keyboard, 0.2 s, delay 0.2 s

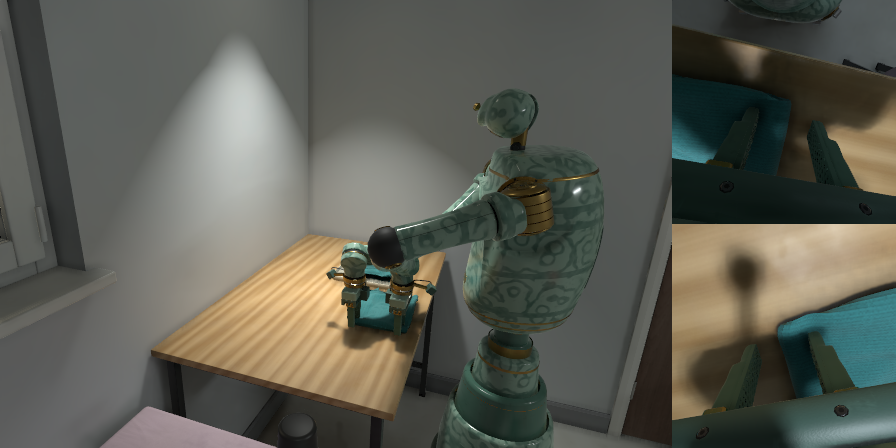R 68 677 1182, 2 100 4, 35 -4 94, 47. L 204 675 1138, 1 100 4, -35 4 -94, 48. Base. Camera 704, 0 30 95, 100 -2 0

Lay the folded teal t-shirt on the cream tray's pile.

L> f1
